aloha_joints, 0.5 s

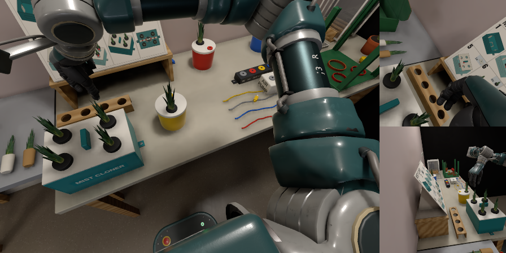R joints 105 25 -86 112 75 -74 60, 476 95 268, 0 0 -100, 85 53 0, 39, tips 15 20 124, 24 74 125, 6 74 125, -10 42 63, -22 40 57. Torso joints 669. Base. Head -22 57. Camera 118 -26 556, 50 -20 -84, -37 -93 0
[1.840, 0.434, -1.503, 1.961, 1.314, -1.298, 1.049, 0.40, 0.015, 0.020, 0.124, 0.024, 0.074, 0.125, 0.006, 0.074, 0.125, -0.010, 0.042, 0.063, -0.022, 0.040, 0.057, 0.669, 0.000, 0.000, 0.000, -0.379, 1.001]

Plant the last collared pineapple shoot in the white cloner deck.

[1.907, 0.742, -1.420, 2.229, 1.462, -1.360, 1.009, 0.40, 0.015, 0.020, 0.124, 0.024, 0.073, 0.125, 0.006, 0.074, 0.125, -0.010, 0.041, 0.066, -0.021, 0.039, 0.060, 0.669, 0.000, 0.000, 0.000, -0.378, 1.001]
